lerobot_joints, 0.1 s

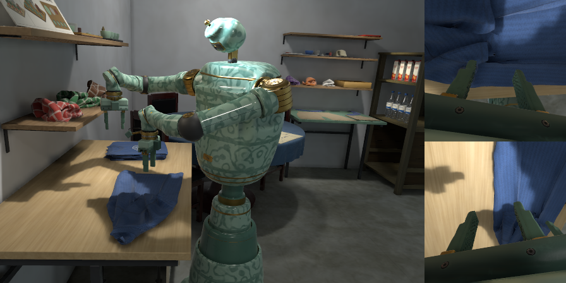R joints 67 72 -56 118 130 -124 12, 392 -359 1074, 1 1 -100, -96 28 0, 55. L joints 74 -15 -93 78 104 -107 77, 328 -158 940, 0 0 -100, -79 -61 0, 56. Torso joints 391. Base. Camera 918 980 1397, -61 -75 -26, -79 62 5
{"right_j1.pos": 67.2, "right_j2.pos": 72.3, "right_j3.pos": -55.8, "right_j4.pos": 117.8, "right_j5.pos": 130.0, "right_j6.pos": -124.2, "right_j7.pos": 12.2, "right_grip.pos": 50, "left_j1.pos": 73.9, "left_j2.pos": -15.2, "left_j3.pos": -92.9, "left_j4.pos": 78.5, "left_j5.pos": 104.1, "left_j6.pos": -107.4, "left_j7.pos": 76.6, "left_grip.pos": 51, "t1.pos": 390.6, "forward.pos": 0.0, "left.pos": 0.0, "turn_left.pos": 0.0}

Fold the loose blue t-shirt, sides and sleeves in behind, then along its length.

{"right_j1.pos": 67.3, "right_j2.pos": 72.3, "right_j3.pos": -55.9, "right_j4.pos": 117.8, "right_j5.pos": 130.0, "right_j6.pos": -124.2, "right_j7.pos": 12.2, "right_grip.pos": 50, "left_j1.pos": 72.6, "left_j2.pos": -15.0, "left_j3.pos": -92.7, "left_j4.pos": 78.0, "left_j5.pos": 102.6, "left_j6.pos": -107.6, "left_j7.pos": 66.7, "left_grip.pos": 48, "t1.pos": 390.6, "forward.pos": -0.1, "left.pos": -0.2, "turn_left.pos": 0.0}
